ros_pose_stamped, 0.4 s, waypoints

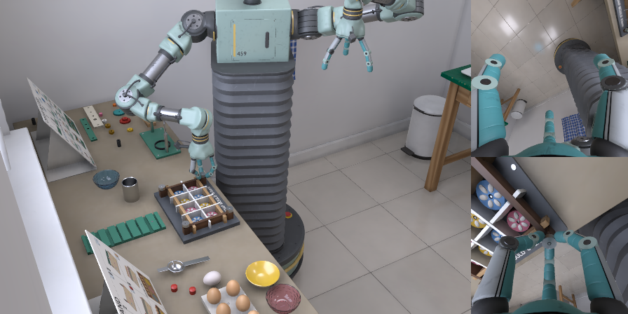R 347 -202 61, 0 0 -100, -72 70 0, 19, tips 0 -18 146, 15 9 146, -16 9 146. L 358 289 506, 0 0 -100, 34 -94 0, 142, tips 0 82 147, 71 -41 147, -71 -41 147. Base. Camera 1908 -127 1200, -83 3 -56, 4 100 -1
right_pose: {position: {x: 0.3466, y: -0.2022, z: 0.0610}, orientation: {x: -0.390, y: 0.921, z: 0.001, w: 0.000}}
right_gripper: {position: 0.0193}
right_thumb: {thumb_x: 0.0000, thumb_y: -0.0177, thumb_z: 0.1464}
right_index: {index_x: 0.0147, index_y: 0.0091, index_z: 0.1462}
right_middle: {middle_x: -0.0157, middle_y: 0.0088, middle_z: 0.1464}
left_pose: {position: {x: 0.3577, y: 0.2894, z: 0.5060}, orientation: {x: -0.985, y: -0.173, z: 0.001, w: 0.000}}
left_gripper: {position: 0.1421}
left_thumb: {thumb_x: 0.0000, thumb_y: 0.0820, thumb_z: 0.1466}
left_index: {index_x: 0.0711, index_y: -0.0410, index_z: 0.1465}
left_middle: {middle_x: -0.0711, middle_y: -0.0410, middle_z: 0.1465}
base: {forward: 0.0000, left: 0.0000, turn_left: 0.000}

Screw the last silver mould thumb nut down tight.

right_pose: {position: {x: 0.3477, y: -0.2026, z: 0.0621}, orientation: {x: 0.115, y: 0.993, z: 0.001, w: 0.000}}
right_gripper: {position: 0.0047}
right_thumb: {thumb_x: 0.0000, thumb_y: -0.0085, thumb_z: 0.1423}
right_index: {index_x: 0.0045, index_y: 0.0029, index_z: 0.1410}
right_middle: {middle_x: -0.0050, middle_y: 0.0008, middle_z: 0.1404}
left_pose: {position: {x: 0.3581, y: 0.2899, z: 0.5056}, orientation: {x: -0.985, y: -0.170, z: 0.001, w: 0.000}}
base: {forward: 0.0002, left: 0.0001, turn_left: 0.000}
